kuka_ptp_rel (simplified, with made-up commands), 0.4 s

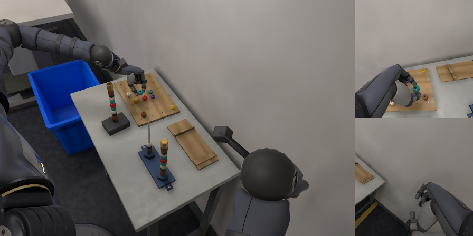R joints 132 82 -106 113 -94 79 -148, 478 -391 385, 0 0 -100, 100 0 0, 21, tips 16 22 106, 17 73 107, 6 44 74, -10 40 66, -22 39 59. L joints 75 64 -89 108 55 -45 72, 569 244 153, 4 -36 -93, -99 -14 2, 8, tips 15 -30 124, 15 -62 126, 6 -45 63, -10 -42 56, -22 -42 51. Torso joints 726. Base. Camera 143 -465 895, 45 50 -74, 78 -62 6

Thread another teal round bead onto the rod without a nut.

R: GRIP(21.1)
L: PTP_REL {A1 1.99, A2 -5.81, A3 3.32, A4 10.89, A5 -5.99, A6 -14.02, A7 14.42}
L: GRIP(0.0)
L: SET_ring({ring_x -0.9, ring_y -2.5, ring_z -0.4})
